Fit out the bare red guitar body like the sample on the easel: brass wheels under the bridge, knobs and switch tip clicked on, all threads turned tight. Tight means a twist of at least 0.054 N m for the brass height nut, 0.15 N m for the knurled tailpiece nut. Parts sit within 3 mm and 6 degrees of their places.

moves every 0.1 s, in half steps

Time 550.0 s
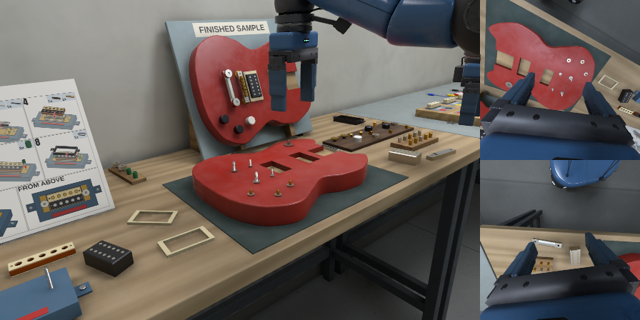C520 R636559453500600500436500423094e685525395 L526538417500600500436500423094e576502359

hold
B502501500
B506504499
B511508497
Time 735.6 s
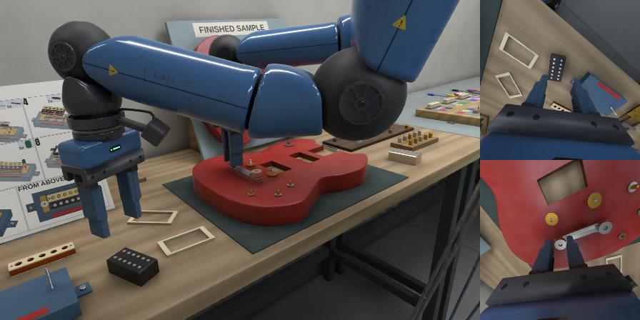C520 R494572432500600500550500413028e572499423 L454566359500600500450500413048e531520344

R502500499500390500500
R502500499500390500500
R500500500500390500500
R500498500500390500500
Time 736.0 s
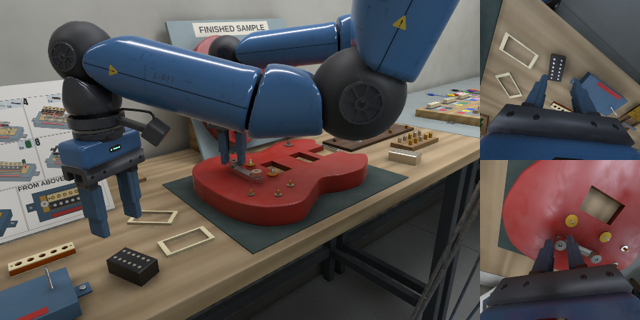C520 R494572432500600500598500479028e572499423 L454566359500600500450500413048e531520344

R500498500500390500500
R500500500500390500500
R500500500500390500500
R502500499500390500500
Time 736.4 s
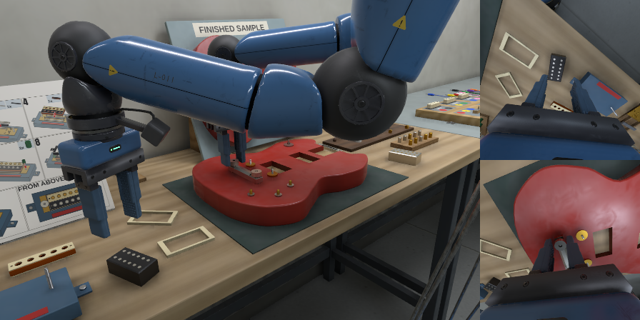C520 R494572432501600500581499558028e572498423 L454566359500600500450500413048e531520344

R502500499500388500500
R500500500500396500500
R500498500498436501500
hold
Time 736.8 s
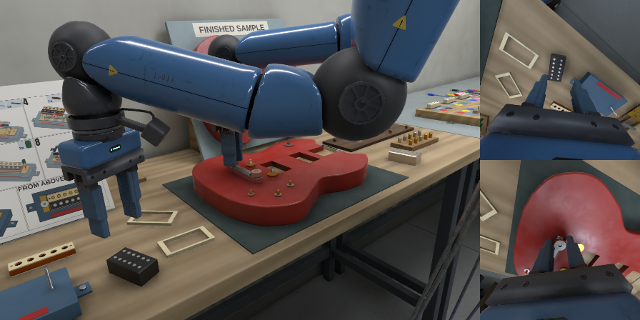C520 R494572432500600500534500594028e572499423 L454566359500600500450500413048e531520344

R501500502500498500500
R500500500500500500484
hold
hold
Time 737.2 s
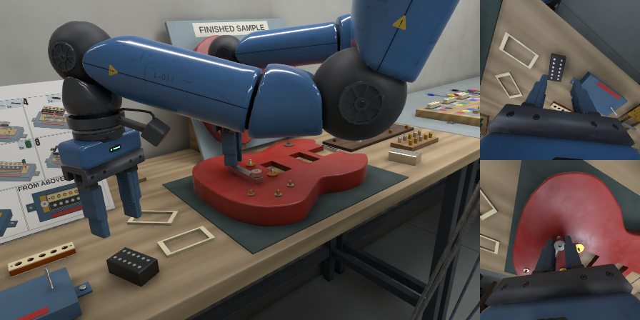C520 R494572432500600500534500594021e572499423 L454566359500600500450500413048e531520344

hold
R500498500500508500500
R500500500500546500500
R500500500500588500500
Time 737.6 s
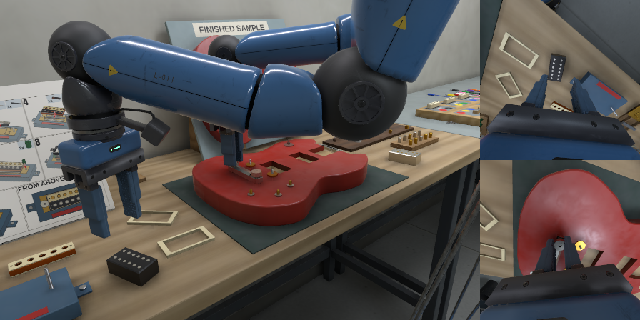C520 R494572432500600500555500583020e572499423 L454566359500600500450500413048e531520344

R500500500502606499500
R500500500502610499500
R500500500500610500500
R500500500500610500500
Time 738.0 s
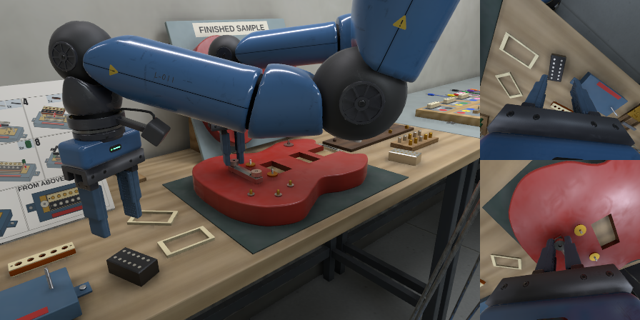C520 R494572432500600500597500525020e572499423 L454566359500600500450500413048e531520344

R500500500500610500500
R500500500502610499500
R499500498502610499500
R499498498500612500500
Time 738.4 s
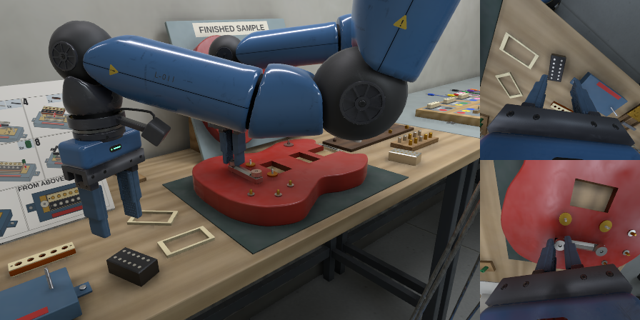C520 R494572432500600500577500437020e572499423 L454566359500600500450500413048e531520343

R497498499500610500500
R497500499500610500500
R497500499500610500500
R498500501501610502500
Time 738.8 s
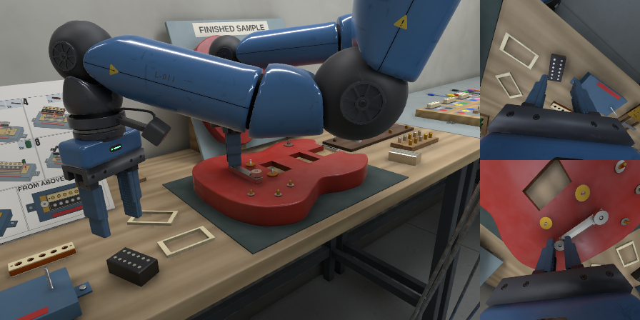C520 R494572432500600500505500400020e572499423 L454566359500600500450500413048e531520344

R498500501501612502500
R498498501500610500500
R498498501500610500500
R498500501500610500500
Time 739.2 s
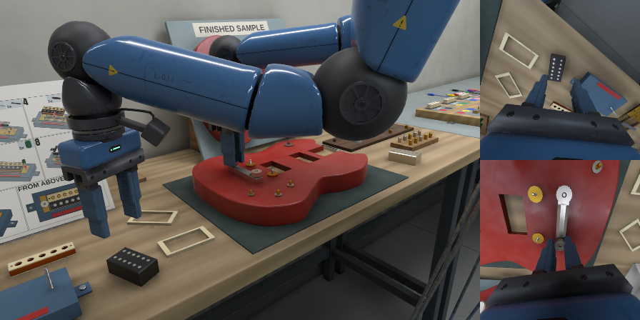C520 R494572432500600500429500430020e572499423 L454566359500600500450500413048e531520343

R498500501501610502500
R498500501503610501500
R498500501502612499500
R499498503500612500500
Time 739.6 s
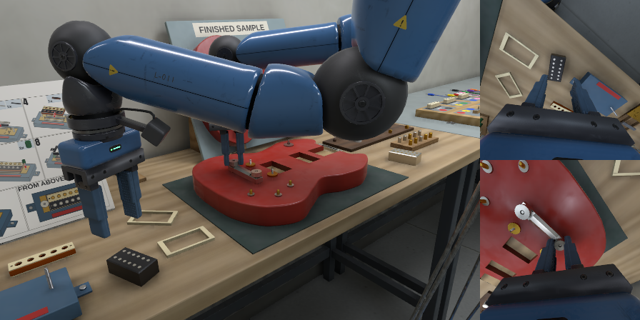C520 R494572432500600500400500506020e572499423 L454566359500600500450500413048e531520343

R499498503500610500500
R499498503500610500500
R499498503500610500500
R499498503502610499500
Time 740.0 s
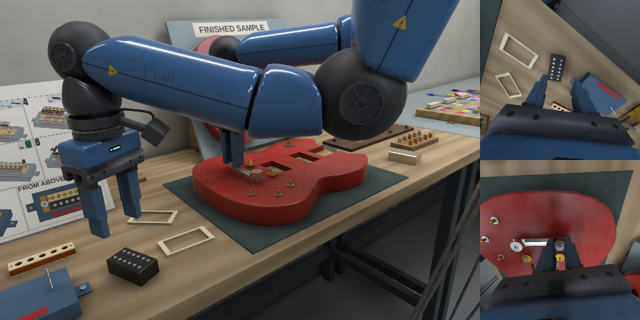C520 R494572432500600500438500578020e572499423 L454566359500600500450500413048e531520343

R501498502502610499500
R501498502500602500500
R501498502500564500500
hold
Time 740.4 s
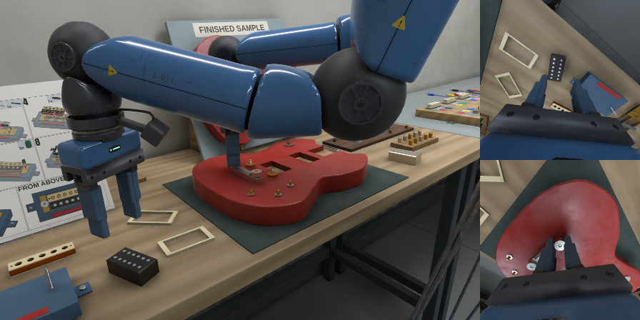C520 R494572432500600500492500600020e572499423 L454566359500600500450500413048e531520344

R501498502500504500500
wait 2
R501498502500500500510
R501498502500500500508
hold
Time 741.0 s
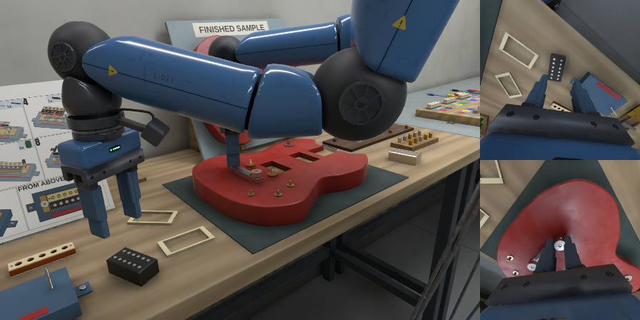C520 R494572432500600500493500600020e572499423 L454566359500600500450500413048e531520344

hold
hold
hold
R502500499500492500500
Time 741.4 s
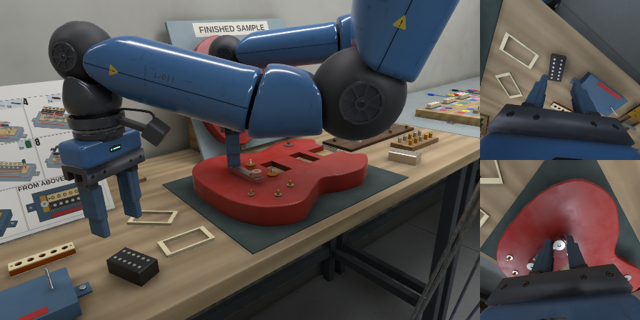C520 R494572432500600500492500600028e572499423 L454566359500600500450500413048e531520344

R499500498500454500500
R499500498500414500500
R500500500500398500500
R503500501500396500500
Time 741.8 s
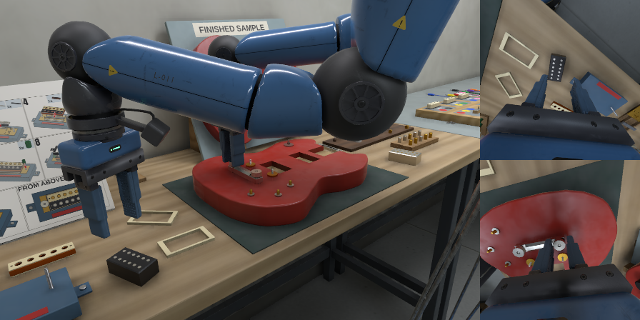C520 R494572432500600500435500576028e572498423 L454566359500600500450500413048e531520344

R502500499500394500500
R500500500500394500500
R500498500500394500500
R500498500500394500500
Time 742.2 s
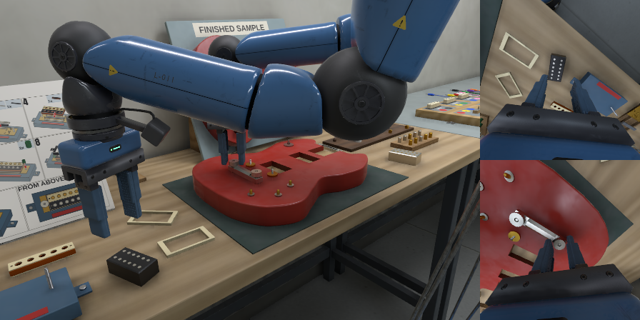C520 R494572432500600501400500506028e572499423 L454566359500600500450500413048e531520344

R500500500498394501500
R500500500498394501500
R502500499500394500500
R502500499500394500500
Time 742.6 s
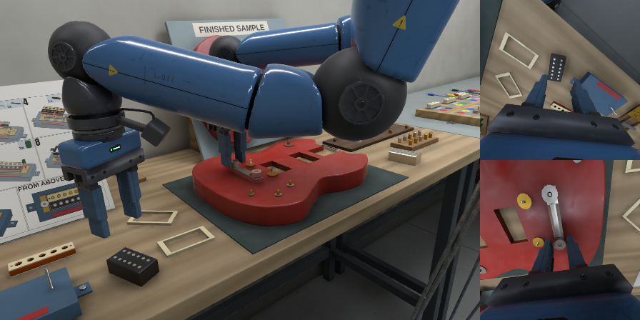C520 R494572432500600500427500432028e572499423 L454566359500600500450500413048e531520344

R500498500500396500500
R500498500500394500500
R500500500500394500500
R500500500500394500500
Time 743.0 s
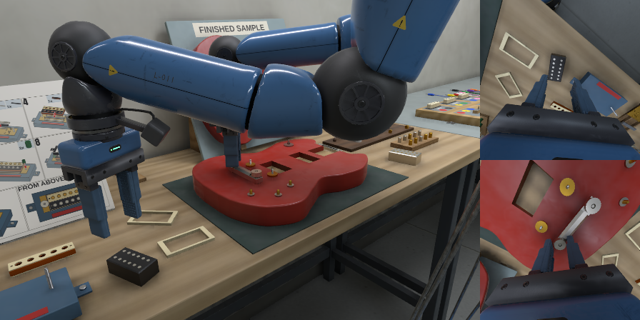C520 R494572432500600500498500400028e572499423 L454566359500600500450500413048e531520344

R500498500500394500500
R500498500500394500500
R500500500500396500500
R502500499500396500500
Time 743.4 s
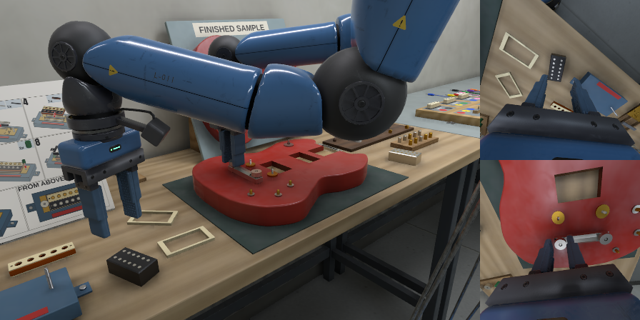C520 R494572432500600500570500429028e572499423 L454566359500600500450500413048e531520344

R502500499500394500500
R500500500500394500500
R500498500500394500500
R501498502500394500500
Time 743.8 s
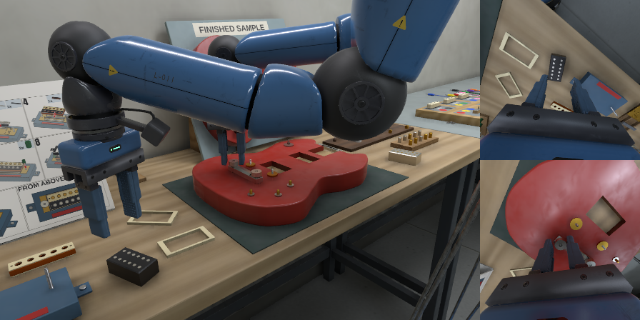C520 R494572432500600500600500491028e572498423 L454566359500600500450500413048e531520344

R503500501500394500500
R500500500500402500500
R500500500500438500500
hold
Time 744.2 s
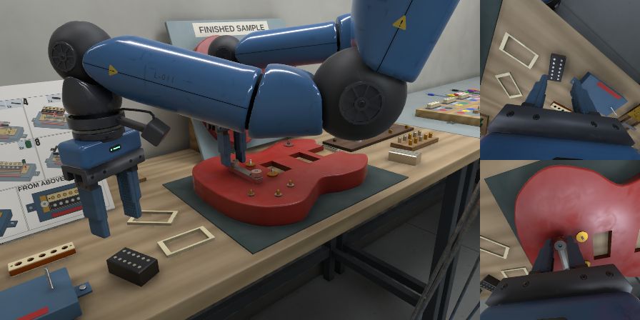C520 R494572432500600500583499556028e572498423 L454566359500600500450500413048e531520344

R502500499
R500500500500500500483
hold
R500498500
hold
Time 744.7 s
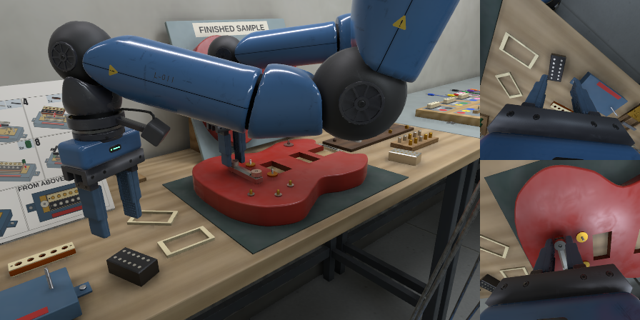C520 R494572432500600500583499556022e572498423 L454566359500600500450500413048e531520344

hold
hold
R502500499498508501500
R502500499500544500500
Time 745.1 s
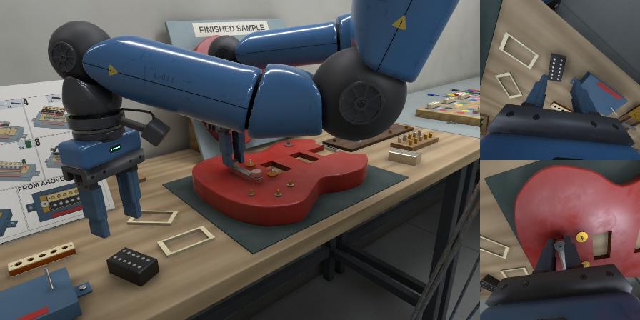C520 R494572432500600500584500554021e572499423 L454566359500600500450500413048e531520344

R502500499500582500500
R502500499500598500500
R499500498500602500500
R499500498500602500500
